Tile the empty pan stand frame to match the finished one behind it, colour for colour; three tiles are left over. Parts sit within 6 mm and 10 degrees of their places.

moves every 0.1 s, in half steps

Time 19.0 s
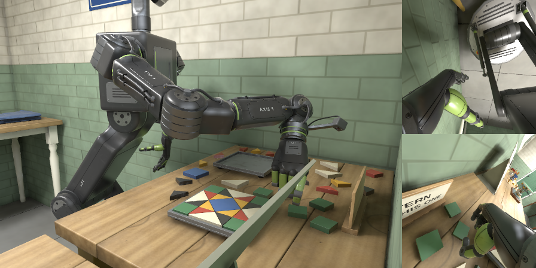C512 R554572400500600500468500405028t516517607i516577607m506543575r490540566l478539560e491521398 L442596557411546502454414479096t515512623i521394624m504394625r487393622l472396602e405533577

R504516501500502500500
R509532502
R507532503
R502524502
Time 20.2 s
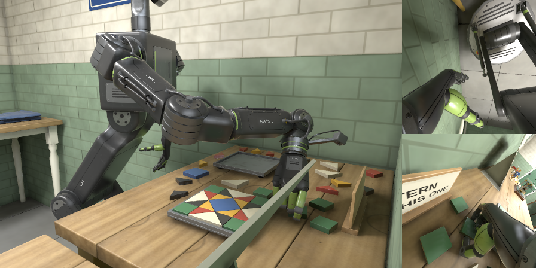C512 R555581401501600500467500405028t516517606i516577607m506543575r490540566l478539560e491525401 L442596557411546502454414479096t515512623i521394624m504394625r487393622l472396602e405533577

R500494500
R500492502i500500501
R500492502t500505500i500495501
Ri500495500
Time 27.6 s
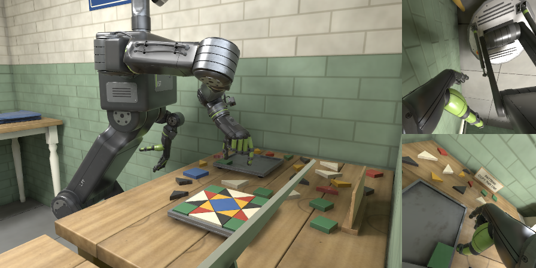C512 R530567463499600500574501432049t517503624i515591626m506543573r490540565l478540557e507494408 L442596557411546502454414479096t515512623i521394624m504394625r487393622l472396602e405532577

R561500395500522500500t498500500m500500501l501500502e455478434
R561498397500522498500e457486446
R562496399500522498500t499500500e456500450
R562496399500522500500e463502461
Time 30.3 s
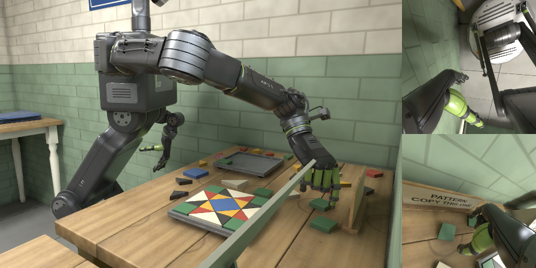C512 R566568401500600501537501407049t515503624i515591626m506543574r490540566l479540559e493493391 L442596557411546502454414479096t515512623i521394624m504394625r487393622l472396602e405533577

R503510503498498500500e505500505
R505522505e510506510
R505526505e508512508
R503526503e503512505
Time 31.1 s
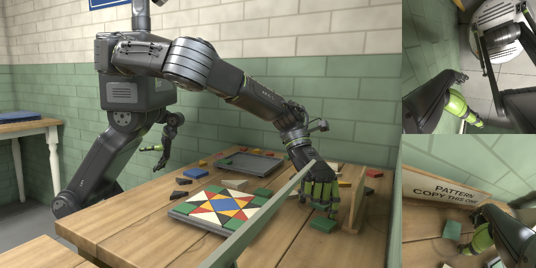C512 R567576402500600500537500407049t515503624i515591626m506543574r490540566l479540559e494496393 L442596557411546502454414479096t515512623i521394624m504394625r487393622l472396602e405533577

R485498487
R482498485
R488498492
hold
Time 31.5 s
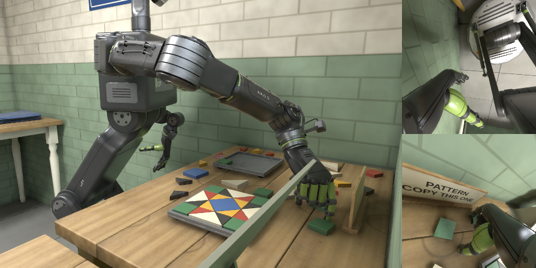C512 R563576399500600500537500407049t515503624i515591626m506543574r490540566l479540559e491496390 L442596557411546502454414479096t515512623i521394624m504394625r487393622l472396602e405533577

R502496502
R505494503
R505494505
hold
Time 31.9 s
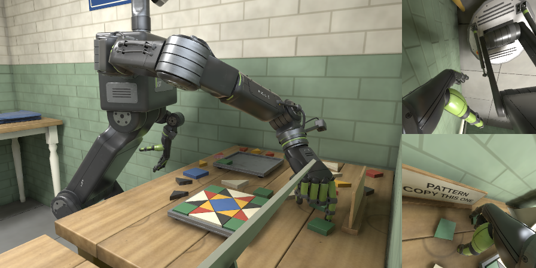C512 R564575399500600500537500407049t515503624i515591626m506543574r490540566l479540559e492496390 L442596557411546502454414479096t515512623i521394624m504394625r487393622l472396602e405533577

hold
R500498500
hold
R500490500
R498484500t500502499i500497497
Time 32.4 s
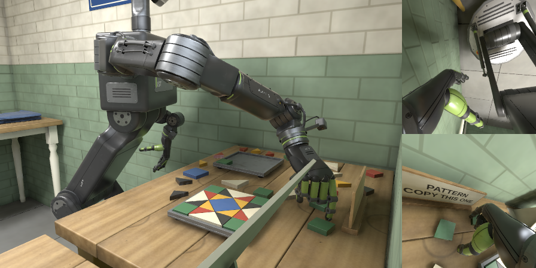C512 R564574399500600500537500407049t515503624i515591626m506543574r490540566l479540559e491495390 L442596557411546502454414479096t515512623i521394624m504394625r487393622l472396602e405533577

R496482501500498500500t501508493i500489484
R492484500500496500500t501512484i501489482
R483488496500492500500t501510484i501492486
R474496485500488500500t499502491
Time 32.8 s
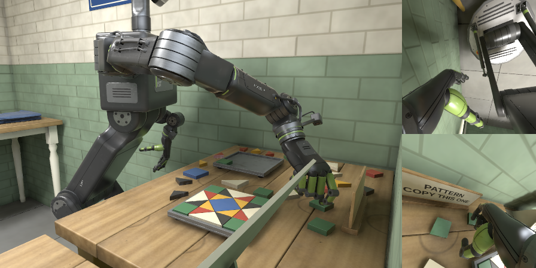C512 R562571399500600500540500409031t516515611i516578608m506543574r490540566l479540559e489494388 L442596557411546502454414479096t515512623i521394624m504394625r487393622l472396602e405533577

R466504458500474500500t499499498i499500500e449488462
R468510435500462500500t499502499i500497499m500500499r500500499
R499508439502464500500t500503498i500499500m500501500r500500501
R533504456502472500500t500502499i500497499m500500499r500500499
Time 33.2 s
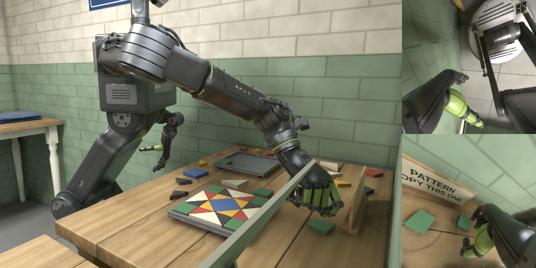C512 R559573386500600500563500422028t515517607i516576607m506544574r490540566l479540559e477492380 L442595557412547502454414478096t515512623i521394624m504394625r487393622l472396602e405534577

R538504475500482500500t501501499i500501501m500500501r500500501
R525502491498490500500i500501500
R510500498
hold
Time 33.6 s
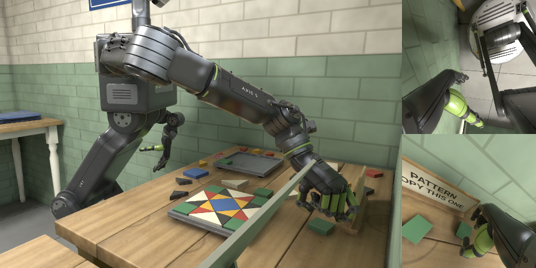C512 R563574383499600500568500427027t516518607i516576607m506543575r490540566l479540559e479493381 L442596557411546502454414479096t515512623i521394624m504394625r487393622l472396602e405534577

hold
hold
hold
R498510502500498500500
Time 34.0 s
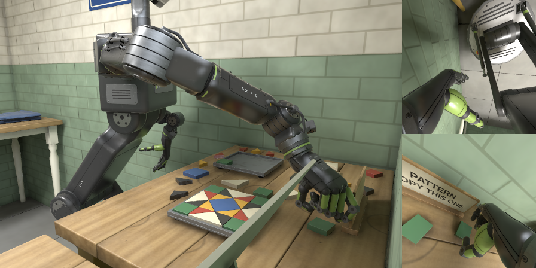C512 R563574383500600500568500427027t516518607i516576607m506543575r490540566l479540559e479493381 L442595557411546502454414479096t515512623i521394624m504394625r487393622l472396602e405534577

R497522503
R498526500
R500522500
R500514502
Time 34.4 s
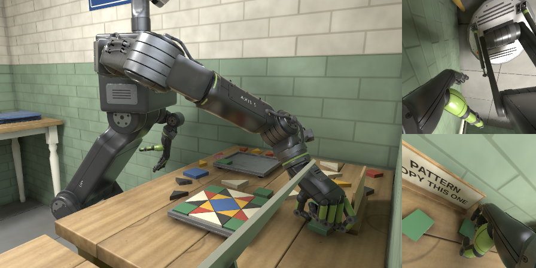C512 R562579383500600500568500427027t516518607i516576607m506543575r490540566l479540559e479496381 L442595557411546502454414479096t515512623i521394624m504394625r487393622l472396602e405534577

R500508502t501505499i501495500e505500503
Re505496503
hold
Rt500499500i500499500
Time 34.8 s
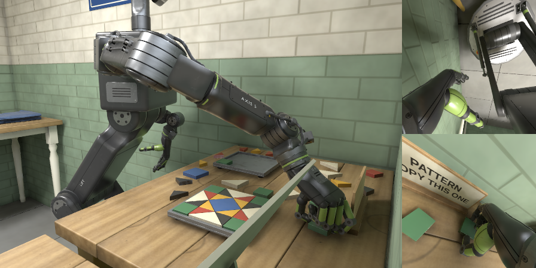C512 R562580383500600500568500427023t517520606i517573608m506543575r490540566l479540559e480496382 L442595557411546502454414479096t515512623i521394624m504394625r487393622l472396602e405533577

Rt499501500i500497499m500500498r500500498l500500499
Rt499504499i500495498m500500497r500500497l500500497
Rt500506499m500500497
R500490502t501507499i501494499m500500497r500500497
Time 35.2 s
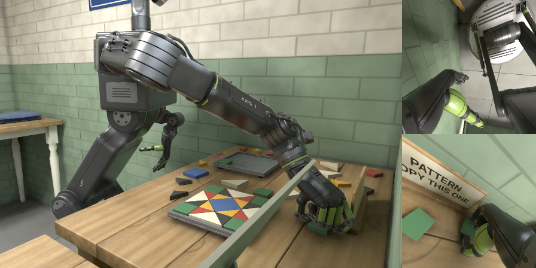C512 R562580383500600500568500427022t516521606i517572607m506543572r490540564l479540556e480496382 L442596557411546502454414479096t515512623i521394624m504394625r487393622l472396602e405533577

R500482502m500500497r500500497l501501498
R499472504500498500500m500500497l501501498
R495466507500494500500i501493498m500500497r500500497l501501498
R493464514500490500500m500500497r500500497l500500498
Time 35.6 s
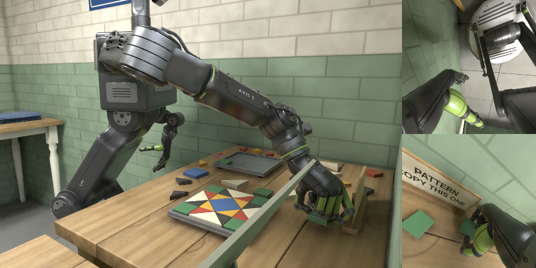C512 R561574384500600500571500429022t517521607i517572608m506544568r490540560l479541554e478493381 L442595557411546502454414479096t515512623i521394624m504394625r487393622l472396602e405533577

R487466523500486500500
R471480547500470500500m500500497r500501497l500500498
R458492569500454500500e461486480
R454498582500444500500
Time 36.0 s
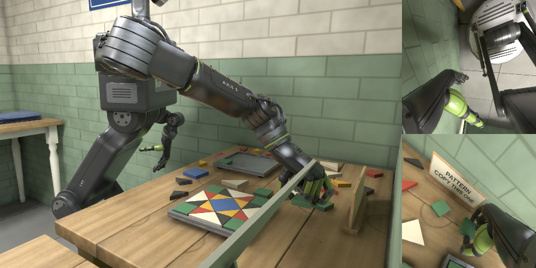C512 R554571396500600500587500451022t517521607i517572608m506544565r490541557l479541552e471490377 L442596557411546502454414479096t515512623i521394624m504394625r487393622l472396602e405533577

R456498587500442500500t500507498m500501498r499501499l500501499
R461500592500442502500
R468500595500442502500
R474498596502442500500r500502499e504492499
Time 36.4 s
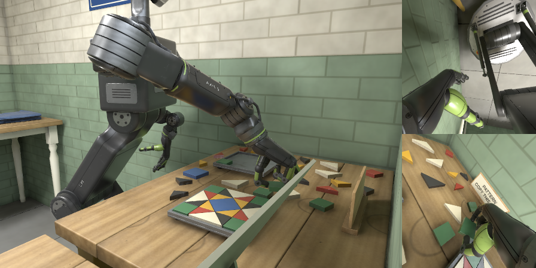C512 R546571416500600499600500494022t517521607i517572608m506545563r490541557l478542551e466490375 L442595557411546502454414479096t515512623i521394624m504394625r487393622l472396602e405533577

R480498596502442500500e518486506 Le502498500
R486500597500442502500e531486512
R491500598500442502500e545488521
R497498599500442500500e557478528
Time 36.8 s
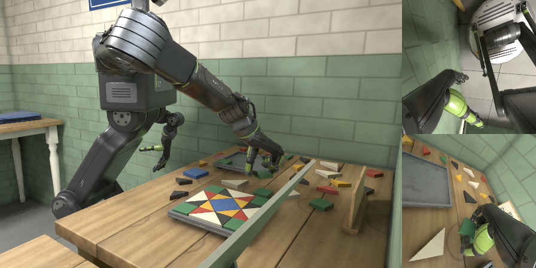C512 R543571438500600499593500538022t517521607i517572608m506545563r490543556l478542551e473487378 L442596557411546502454414479096t515512623i521394624m504394625r487393622l472396602e405533577

R501500598500442500500e565482537
R509502598500442500500e569488542
R514506593502444502500e567500547
R513506579502454502500e556508543
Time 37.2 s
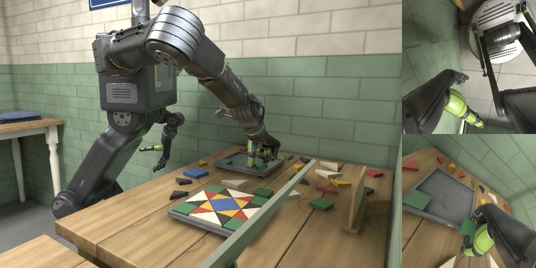C512 R545572459499600500568501573022t517521607i517572608m506545563r490543556l478542551e488485387 L442596557411546502454414479096t515512623i521394624m504394625r487393622l472396602e405533577

R511504559500466500500e540512532
R508502535500478498500
R504502518502488500500
hold
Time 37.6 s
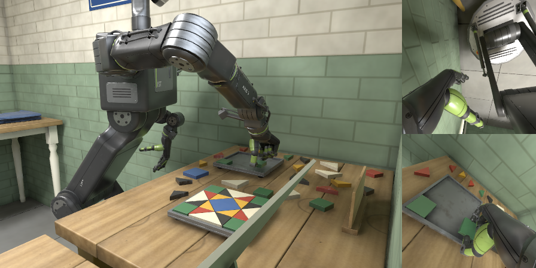C512 R546573466500600500557500582022t517521607i517572608m506545563r490543556l478542551e494487393 L442596557411546502454414479096t515512623i521394624m504394625r487393622l472396602e405533577

hold
R500498500
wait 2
R502500498
R501502496
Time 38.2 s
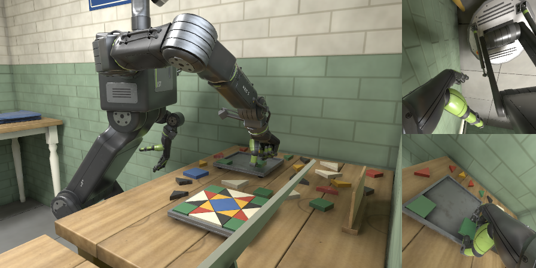C512 R546573466500600500557500582022t517521607i517572608m506545563r490543556l478542551e494487392 L442596557411546502454414479096t515512623i521394624m504394625r487393622l472396602e405533577

R501506496
R502510498
R500512500
R500512500
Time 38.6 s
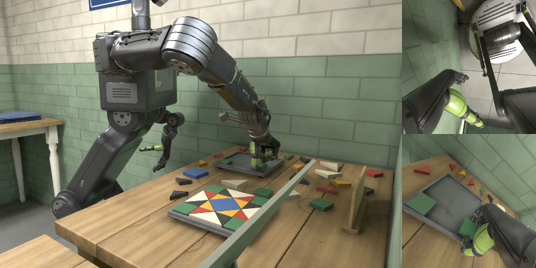C512 R546575465500600500557500582022t517521607i517572608m506545563r490543556l478542551e494488393 L442596557411546502454414479096t515512623i521394624m504394625r487393622l472396602e405533577

R501506496
R503500493
R502498491
R502498491t501505499i501495499
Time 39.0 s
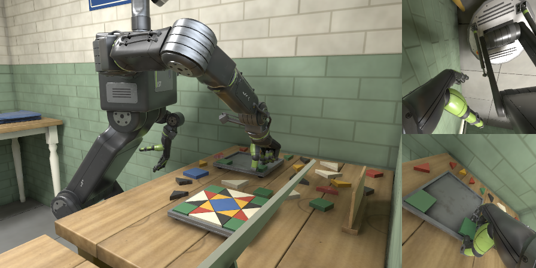C512 R547576464500600500557500582022t517521607i517572608m506545563r490543556l478542551e494489392 L442596557411546502454414479096t515512623i521394624m504394625r487393622l472396602e405533577

Rt500502500i500498500
Rt500499500i500501500
R500500500t499498500i499502500
hold
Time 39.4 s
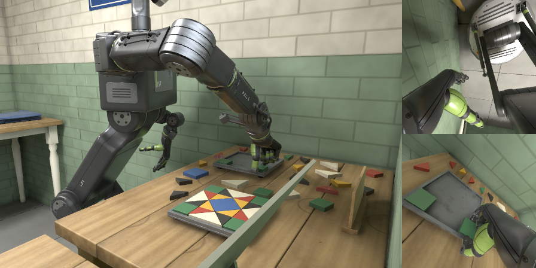C512 R547576463500600500557500582025t517520607i516574608m506545563r490543556l478542551e493489392 L442596557411546502454414479096t515512623i521394624m504394625r487393622l472396602e405533577

hold
Rt500499500
hold
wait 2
R500490500
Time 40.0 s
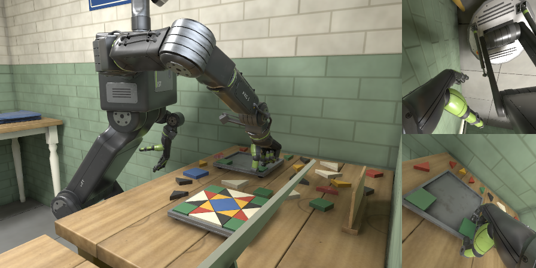C512 R547576463500600500557500582026t516518607i516574608m506545563r490543556l478542551e493489392 L442596557411546502454414479096t515512623i521394624m504394625r487393622l472396602e405533577

R500482500
R500470500m500499504r500499504l500498502
R500464502t500501500m500500506l501497503
R500464502m500500506r500498507l500498505e495476497
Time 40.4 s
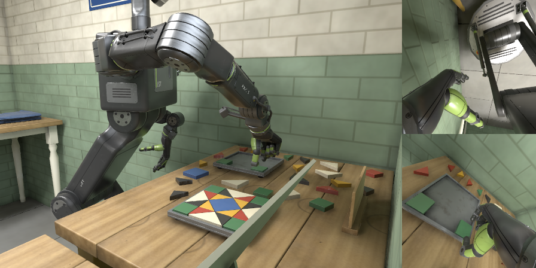C512 R547570463500600500557500582026t516518607i516574608m506544566r490542559l478540553e492486391 L442596557411546502454414479096t515512623i521394624m504394625r487393622l472396602e405533577

R500470500m500500506
R500484500m500499505r500501503l500500502
Rr500500502l501500502
Rm500500502r500500502
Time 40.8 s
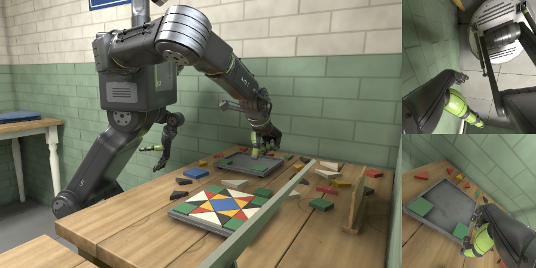C512 R547566463500600500557500582025t516519607i516574608m506543573r490542563l478539556e491484390 L442596557411546502454414479096t515512623i521394624m504394625r487393622l472396602e405533577

hold
Rl500500501
Rt501498503i500504505m500500504l500500501
Rt501491513i501513514m499505523
Rt502480517i503524516m498528544
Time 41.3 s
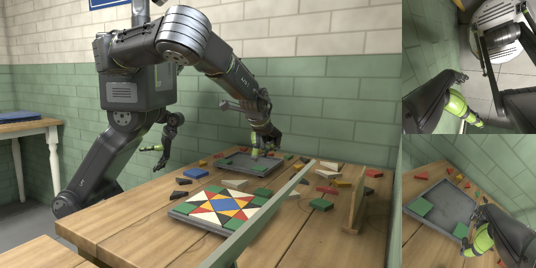C512 R547566463500600500557500582035t517514615i516584619m506544589r490541565l479539559e491484390 L442596557411546502454414479096t515512623i521394624m504394625r487393622l472396602e405533577

Rt499473512i505525509m499552544r500499501l500500501
Rt499478504i505513503m499552527
Rt498488500i505504501m502537508
Rt499495499i503503500m502518500
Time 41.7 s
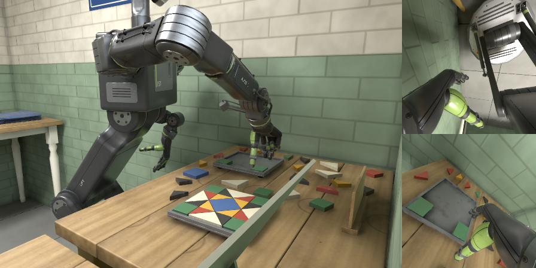C512 R547566463500600500557500582096t516489623i522603625m505599626r490540566l478539559e491484390 L442596557411546502454414479096t515512623i521394624m504394625r487393622l472396602e405533577

hold
R502498498t499508501i501494500m501494499
R507498486500502500500t499513501i500487501m500488500
R516500470500506500500t500513501i500486501m500487501
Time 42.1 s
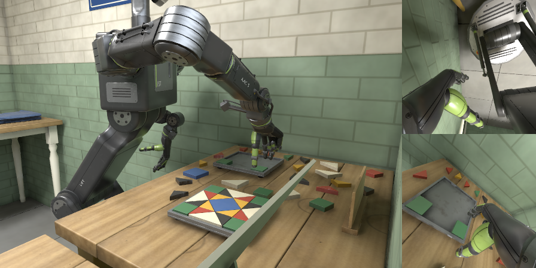C512 R548566461500600500558500581083t515498624i524595625m506597625r490540566l478539559e491484390 L442596557411546502454414479096t515512623i521394624m504394625r487393622l472396602e405533577

R529500445500510500500t500512500i500488500m500487500
R542500419500514500500t500512500i500489500m500488500
R547500406500516500500t500512500i500489500m500488500
R549500403500518500500t500504500i500499500m500499500e478516484
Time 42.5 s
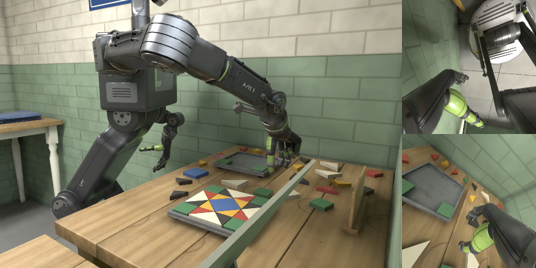C512 R557566443500600501567500575055t515512624i524581626m506582625r490540566l478539559e485488385 L442596557411546502454414479096t515512623i521394624m504394625r487393622l472396602e405533577

R549500403500518498500t500508500i500497500m500497500r500500498l501501498e485512489
R549500403498518498500t500499500i500499500m500499500r499500500l501500500
R549506403498518500500t500503500i500496500m500495500r500500499
R547510406500518500500t500499500i500498500m500497500r500500501l500500501
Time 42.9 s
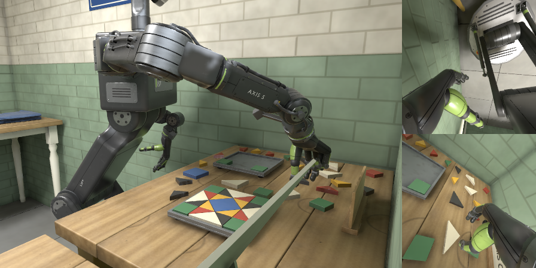C512 R566567424500600500575500566052t515514625i524580626m506581625r490540566l479539559e483492384 L442596557411546502454414479096t515512623i521394624m504394625r487393622l472396602e405533577

R540510422500514500500t500504500
R530508442498510500500t500501500
R519504467498506498500
R509500486500504498500t500499500
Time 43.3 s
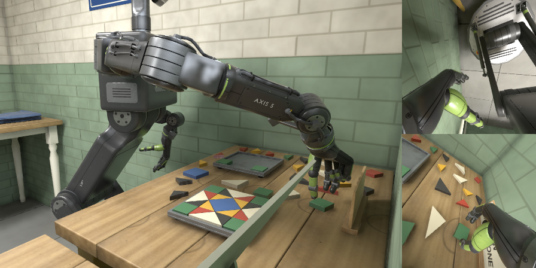C512 R573569410500600500580500559048t515516625i524579626m506579625r490540566l479539559e485496385 L442595557411546502454414478096t515512623i521394624m504394625r487393622l472396602e405533577

R503500495t500499500
hold
R500498502
hold
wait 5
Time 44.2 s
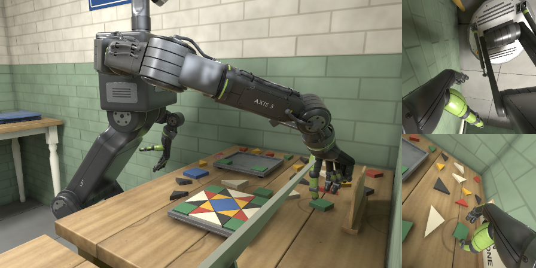C512 R573569409500600500581500559049t515515625i524579626m506579625r490540566l479539559e485497385 L442596557411546502454414479096t515512623i521394624m504394625r487393622l472396602e405533577

R498510502
R498522502500498500500
R498526502e510508506
R500522502e505506505
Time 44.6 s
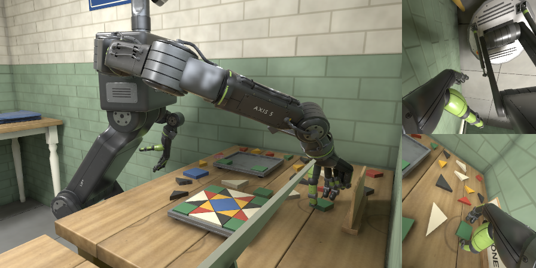C512 R573574409500600500580500559049t515515625i524579626m506579625r490540566l479539559e485498386 L442595557411546502454414479096t515512623i521394624m504394625r487393622l472396602e405533577

R502514502
R500508502t500505500i500495500m500495500
R500500502
Rt500505500i500494500m500495500
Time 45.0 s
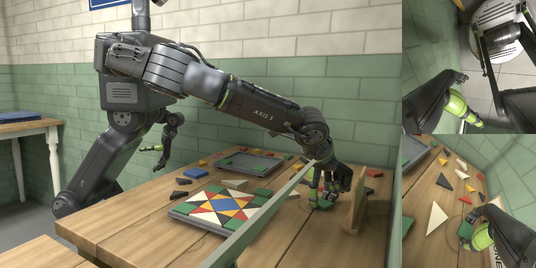C512 R573576409500600500580500559041t515519625i524575626m506575625r490540566l479539559e486500387 L442595557411546502454414479096t515512623i521394624m504394625r487393622l472396602e405533577

Rt500504500i500494500m500495500
Rt500504500i500494500m500495500
Rt500501500i500498500m500499500
Rt500506499i500498499m500499499r500500499
Rt501511498i499496499m500497499r500500497l500500497
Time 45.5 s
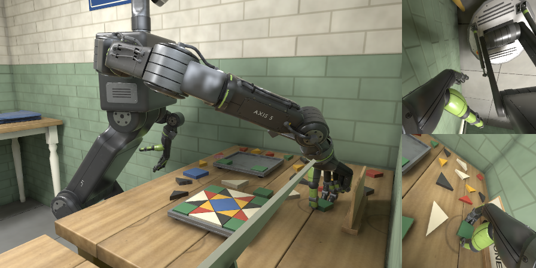C512 R573576409500600500580500559038t515519625i524572626m506573625r490540566l479539559e486500386 L442596557411546502454414479096t515512623i521394624m504394625r487393622l472396602e405533577

Rt501513497i499494498m500495498
R500490502r500500497l501500497
R500482502t501512498i500492499m500493499r500500497l501501498
R499472504m500494499l501501498
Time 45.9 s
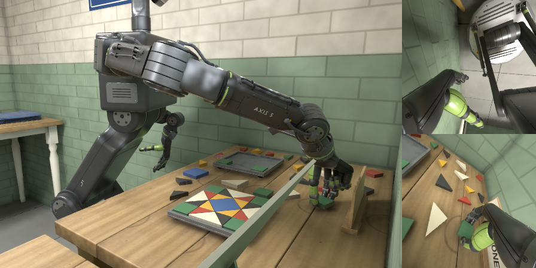C512 R573574409500600500580500559036t515521624i524572625m506572625r490540562l479540556e486499386 L442595557411546502454414479096t515512623i521394624m504394625r487393622l472396602e405533577

R496466509500502500500r500500497l500500498
R494462518500506500500l500500498
R490464529498510500500r500501497l500500498
R484476547498518500500
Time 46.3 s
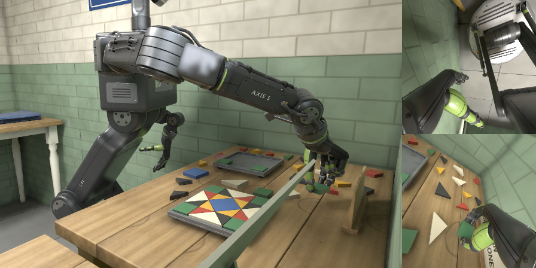C512 R571566414500600499584500554036t515520624i524571626m507572626r490541559l479540553e484493384 L442595557411546502454414479096t515512623i521394624m504394625r487393622l472396602e405533577

R479492564500524502500r500501498l500501498e503444503
R475498571500526502500e515440513
R475498571500524502500r500501498e513454514
R476500567500524500500e510488508
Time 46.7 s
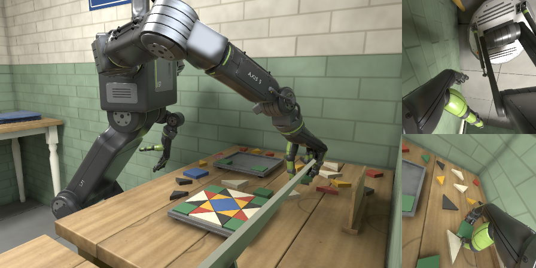C512 R566566429499600499592501538036t515520624i524571626m507572626r490541557l478541551e486481386 L442596557411546502454414479096t515512623i521394624m504394625r487393622l472396602e405533577

R477500564500524500500e504518501
R475498575500528500500t502513498r499502499l500501500e506544501
R467498593500536500500
R466496606500540500500
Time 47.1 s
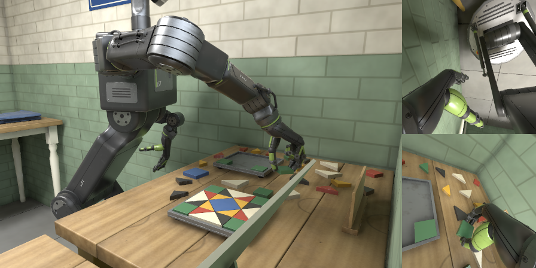C512 R559566448499600500599501515036t516520625i524571626m507572626r490543556l478542551e488488387 L442595557411546502454414478096t515512623i521394624m504394625r487393622l472396602e405533577

R465498610500542500500
R463500610500542500500e568528569
R463500610500542500500e574522586
R463500610500542500500e574526603
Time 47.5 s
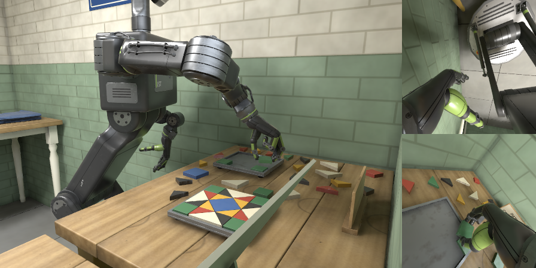C512 R551566473500600500599500484036t516520625i524571626m507572626r490543556l478542551e503495402 L442596557411546502454414479096t515512623i521394624m504394625r487393622l472396602e405533577

R462498609500540500500e566530617
R460502607498540500500e556534625
R460506607498540500500e543540632
R466508596500536500500e524550620
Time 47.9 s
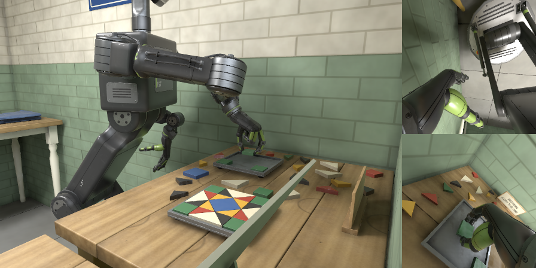C512 R542567497500600500589500455036t516520625i524571626m507572626r490543556l478542551e515502429 L442596557411546502454414479096t515512623i521394624m504394625r487393622l472396602e405533577

R473506575500528500500e504564593
R482504549500518500500e493560561
R491502523500510500500e493538532
R497502507e495520513
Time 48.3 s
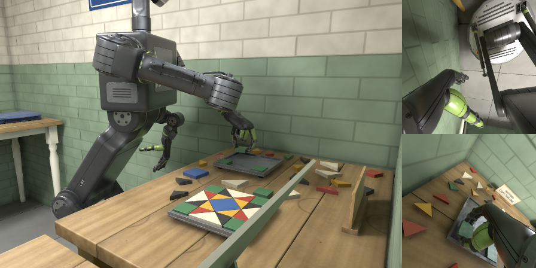C512 R539567506500600500582500443036t516520625i524571626m507572626r490543556l478542551e515514444 L442596557411546502454414479096t515512623i521394624m504394625r487393622l472396602e405533577

Re499504504
R500500498500500500500
R502498498
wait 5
R499500496
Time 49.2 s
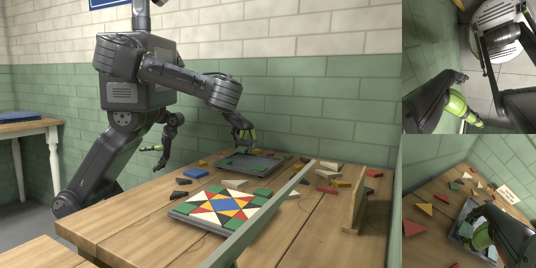C512 R539568507500600500583500444036t516520625i524571626m507572626r490543556l478542551e515514444 L442596557411546502454414479096t515512623i521394624m504394625r487393622l472396602e405533577

R499500494
hold
hold
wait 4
R502500500
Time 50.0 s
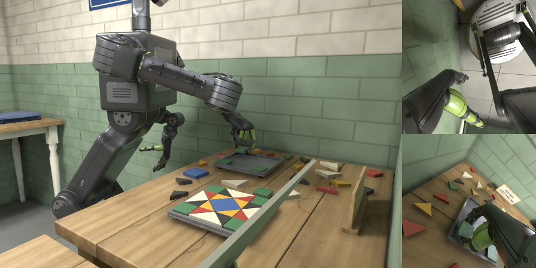C512 R538568506500600500583500443036t516520625i524571626m507572626r490543556l478542551e515514444 L442596557411546502454414479096t515512623i521394624m504394625r487393622l472396602e405533577

R500502500
R500506498
R500510498
R502512498
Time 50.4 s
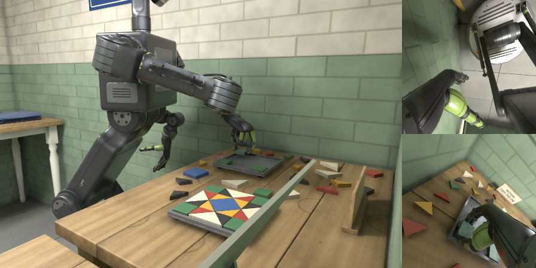C512 R538570506500600500583500444036t516520625i524571626m507572626r490543556l478542551e515515444 L442596557411546502454414479096t515512623i521394624m504394625r487393622l472396602e405533577

R502510498e494518499
R500504500e492522500
R499500504e493518506
R497500507
